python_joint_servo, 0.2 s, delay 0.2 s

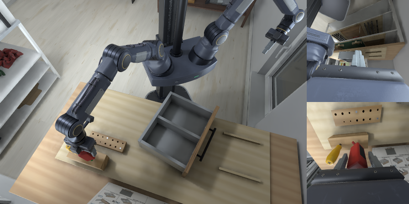R joints 35 42 -18 43 0 74 -10, 481 -655 196, 11 -8 -99, 60 80 0, 65. L joints 94 11 26 100 19 83 39, 238 453 205, 29 -62 -72, 91 42 0, 0. Torso joints 560. Base. Camera 785 -435 988, -48 15 -86, 33 94 -2
right.servo_j([0.614, 0.732, -0.313, 0.745, -0.002, 1.293, -0.181])
right.gripper.move(0.065)
left.servo_j([1.637, 0.196, 0.449, 1.746, 0.328, 1.446, 0.688])
left.gripper.move(0.000)
torso.move(0.560)
base.move(0.000, 0.000, 0.000)

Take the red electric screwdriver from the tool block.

right.servo_j([0.630, 0.771, -0.308, 0.761, 0.005, 1.235, -0.184])
base.move(0.000, 0.000, 0.001)
